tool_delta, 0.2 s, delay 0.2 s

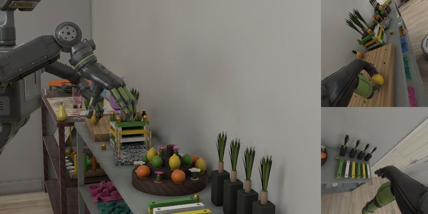R -125 260 1207, 0 100 0, 97 0 -24, 96, tips 15 -12 123, 21 106 124, 4 106 125, -13 107 122, -28 104 102. L -314 504 2290, 13 99 3, -77 8 64, 27, tips 16 -27 124, 24 -69 125, 6 -68 125, -10 -40 61, -21 -40 54. Base. Camera 580, 0 19 98, 100 -1 0

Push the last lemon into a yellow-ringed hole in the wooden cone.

R500500500 L501486456500500500485t501476491i498513496m499514495r500499496l500499497 B500500500
